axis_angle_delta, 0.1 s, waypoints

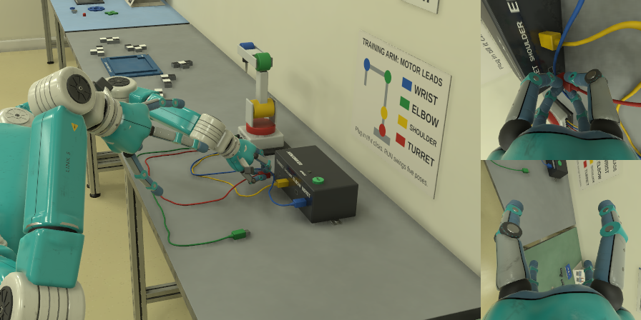R 377 -263 398, 69 44 -58, 66 -71 25, 126, tips 0 -73 123, 72 0 123, 0 72 123, -72 0 123. L 661 327 53, 72 22 -66, -35 -70 -62, 6, tips 0 16 120, 6 0 115, 0 -4 115, -19 0 122. Base. Camera 314 -1293 848, 16 89 -42, 99 -17 1

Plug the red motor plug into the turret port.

right position: 0.0 -0.1 0.0
left position: 1.3 0.1 0.0; rotation: -0.69 0.63 -0.35 0.8; gripper: 0.0; thumb: -0.1 -2.6 -1.9; index: -2.4 0.0 -2.1; middle: 0.0 2.3 -2.1; ring: 4.0 -0.2 -3.6
base: 0.0 0.0 -0.1
